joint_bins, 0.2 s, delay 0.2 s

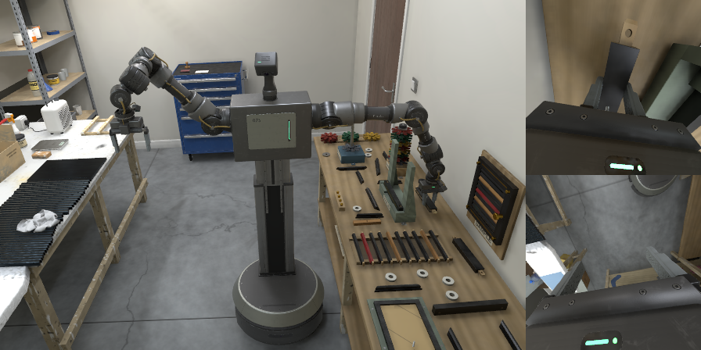R joints -5 140 7 97 -80 49 107, 379 -538 1357, 0 0 -100, 0 100 0, 110. L joints -33 94 -59 72 2 21 -87, 83 780 835, 0 0 -100, 1 -100 0, 35. Torso joints 844. Base. Camera 1765 -27 2001, -87 -1 -49, 1 100 -5

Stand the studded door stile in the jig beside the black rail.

128 128 128 128 128 128 128 255 127 135 125 134 133 128 133 0 128 128 128 128
